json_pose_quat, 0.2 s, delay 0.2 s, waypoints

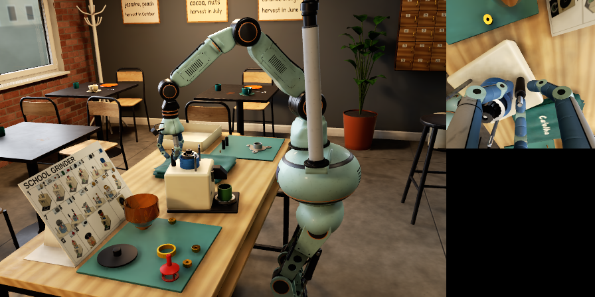R 459 265 205, 0 2 -100, 68 -73 -1, 27, tips 0 -22 146, 18 10 146, -18 11 146. Base. Camera -187 1616 738, 29 -90 -33, -95 -30 -3
{"arm": {"position": [0.459, 0.265, 0.205], "rotation": [0.008, -0.930, -0.368, -0.002], "gripper": 0.027, "thumb": [0.000, -0.022, 0.146], "index": [0.018, 0.010, 0.146], "middle": [-0.018, 0.011, 0.146]}, "base": [0.000, 0.000, 0.000]}

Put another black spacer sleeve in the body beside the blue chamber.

{"arm": {"position": [0.459, 0.265, 0.209], "gripper": 0.028, "index": [0.020, 0.011, 0.146], "middle": [-0.019, 0.011, 0.147]}}
